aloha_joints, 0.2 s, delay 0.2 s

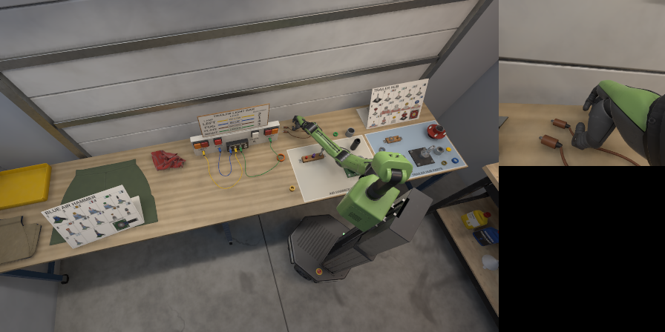R joints 30 23 66 -48 61, 691 -400 39, 47 16 -87, 55 -82 15, 16, tips 17 25 106, 17 69 108, 7 44 74, -10 40 66. Torso joints 670. Base. Camera 195 679 1600, 30 -35 -89, -77 -64 0
[0.520, 0.393, 1.158, -0.838, 1.068, 0.17, 0.017, 0.025, 0.106, 0.017, 0.069, 0.108, 0.007, 0.044, 0.074, -0.010, 0.040, 0.066, 0.670, 0.000, 0.000, 0.000]

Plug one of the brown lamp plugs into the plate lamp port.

[0.535, 0.387, 1.144, -0.843, 1.065, 0.17, 0.016, 0.025, 0.106, 0.017, 0.069, 0.108, 0.007, 0.044, 0.074, -0.010, 0.040, 0.066, 0.670, 0.000, 0.000, 0.000]
